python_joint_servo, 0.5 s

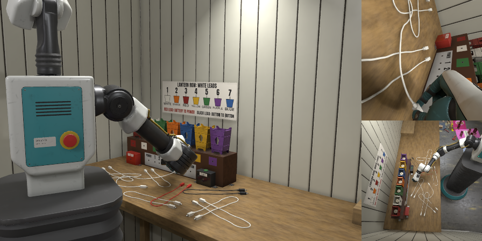R joints 7 49 79 40 -42 -37, 485 -611 46, 20 -51 -84, 93 36 0, 0, tips 15 36 124, 16 56 126, 7 45 63, -10 43 56, -22 42 51. Torso joints 415. Base. Camera -941 58 530, 89 -44 -14, -44 -90 0
arm.servo_j([0.116, 0.855, 1.387, 0.706, -0.728, -0.644])
arm.gripper.move(0.000)
arm.move_thumb(0.015, 0.036, 0.124)
arm.move_index(0.016, 0.056, 0.126)
arm.move_middle(0.007, 0.045, 0.063)
arm.move_ring(-0.010, 0.043, 0.056)
arm.move_little(-0.022, 0.042, 0.051)
torso.move(0.415)
base.move(0.000, 0.000, 0.000)

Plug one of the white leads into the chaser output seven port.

arm.servo_j([0.175, 0.852, 1.306, 0.770, -0.726, -0.736])
arm.move_thumb(0.017, 0.047, 0.121)
arm.move_index(0.018, 0.044, 0.122)
arm.move_middle(0.006, 0.045, 0.063)
arm.move_little(-0.021, 0.041, 0.051)
